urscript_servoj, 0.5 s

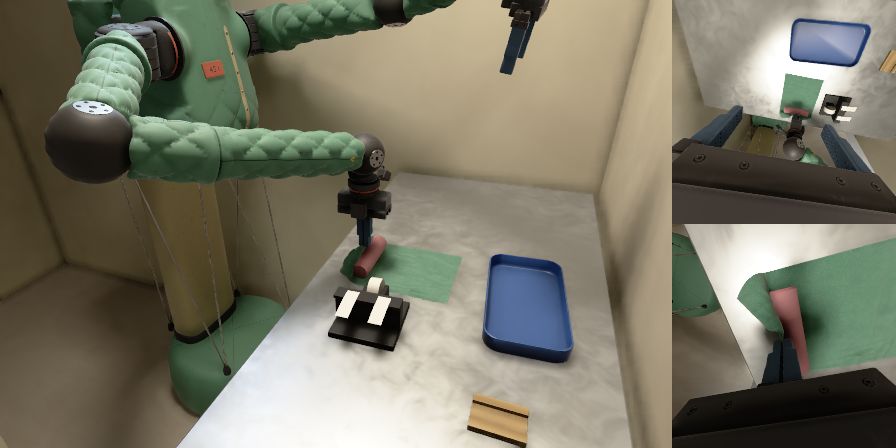R joints 83 51 -101 114 78 -76 -29, 689 -218 59, 0 0 -100, 100 7 0, 2. L joints 99 -5 -76 39 89 -115 46, 948 -143 453, -18 8 -98, -1 -100 -8, 110. Torso joints 752. Base. Camera 1059 -1034 579, -42 78 -47, 89 46 -4
servoj([1.4467, 0.8821, -1.7687, 1.9855, 1.3604, -1.3329, -0.5062]) # right
rq_move(251) # right
servoj([1.7235, -0.0921, -1.3270, 0.6741, 1.5577, -2.0063, 0.7980]) # left
rq_move(0) # left
set_torso([0.752])
set_base([0.000, 0.000, 0.0000])

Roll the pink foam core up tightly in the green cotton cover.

servoj([1.4519, 0.8175, -1.7544, 1.8437, 1.3990, -1.3292, -0.5879]) # right
rq_move(255) # right
servoj([1.7234, -0.0912, -1.3266, 0.6773, 1.5580, -2.0064, 0.8004]) # left
set_base([0.000, 0.000, -0.0002])
